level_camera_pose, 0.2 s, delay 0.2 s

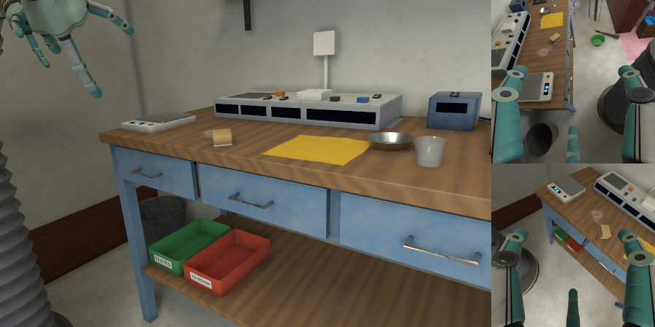R -280 -10 653, 6 64 76, 94 22 -26, 142, tips 0 -82 147, 71 41 147, -71 41 147. L -588 -62 1066, 66 65 -38, -29 -25 -92, 142, tips 0 82 147, 71 -41 147, -71 -41 147. Camera 380, -2 32 95, 100 6 0
R430498413506564576594522474142t500500500i500500500m500500500 L353485517566565462471475408142t500500500i500500500m500500500

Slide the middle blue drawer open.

R431499414505566575592525471127t500512500i490494500m510494500 L353485516
